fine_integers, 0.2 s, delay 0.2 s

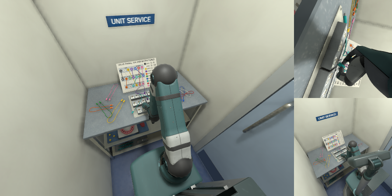R 547 -57 52, 62 -60 -51, 71 70 3, 2, tips 18 34 107, 19 56 108, 6 45 63. Base. Head -19 47. Camera 16 147 740, 65 -22 -73, -32 -95 0
54726,-5711,5158,8438,19597,-4375,164,1849,3364,10673,1897,5597,10787,607,4459,6299,0,0,0,-3274,8204

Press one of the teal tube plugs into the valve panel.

54457,-5475,4844,9058,20062,-4161,0,1823,3776,10447,1897,5297,10587,607,4459,6499,6,0,-2,-3271,8203
